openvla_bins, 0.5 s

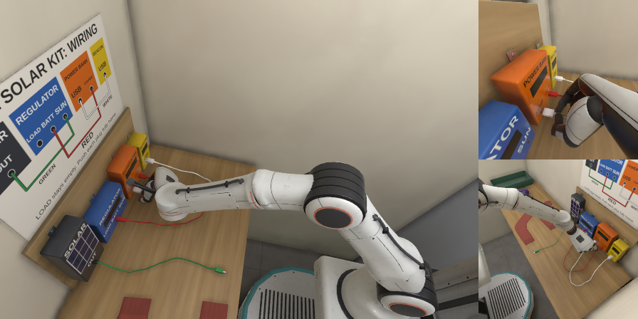R -345 117 907, -69 43 59, 17 -69 70, 0, tips 22 55 155, 26 75 158, 10 64 89, -14 61 79, -31 59 72. Camera 892, 16 -64 -75

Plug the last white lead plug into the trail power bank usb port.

125 127 127 128 128 128 1 128 128 128 128 128 128 128 128 128 128 128 128 128 128 128
